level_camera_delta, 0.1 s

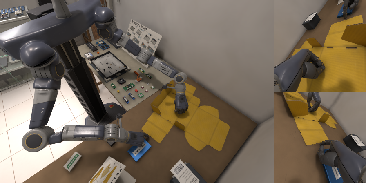R -10 799 263, 5 100 7, 100 -5 3, 0, tips 33 78 94, 29 110 121, 5 40 64, -10 37 59, -22 37 55. L 257 789 455, 1 100 -1, -8 1 100, 0, tips 13 -46 122, 22 -46 124, 5 -49 124, -12 -51 122, -28 -53 109. Base. Camera 805, -1 78 62, 100 2 0

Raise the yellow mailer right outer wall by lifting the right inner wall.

R502507501500500500500t500499500i500500500m500500500r500500500l500500500 L497515501501500501500t506475487i498511494m500507497r500500500 B500500500
